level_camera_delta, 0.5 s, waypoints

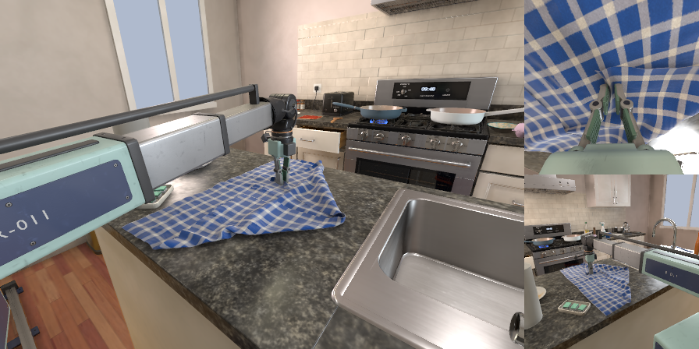R 54 305 722, 0 100 0, 83 0 56, 10. Base. Camera 1232, -1 37 93, 100 3 0

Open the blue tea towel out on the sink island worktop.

R508496505500500500495 B500500500
